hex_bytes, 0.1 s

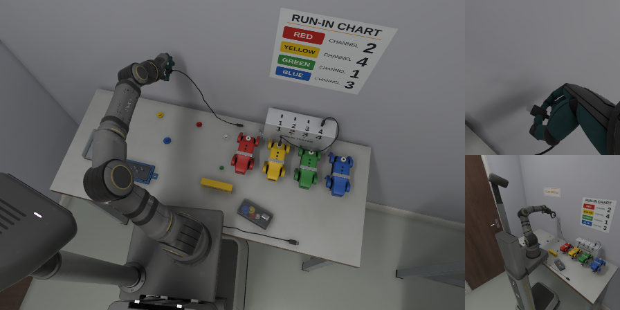R -207 918 682, 28 95 15, 25 -23 94, 6, tips 15 26 90, 15 49 92, 5 38 52. Base. Camera 1245, 0 92 38, 100 0 0

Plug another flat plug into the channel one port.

7A480A7D6800800800FFF7FC8157F3800800800800800800800800800
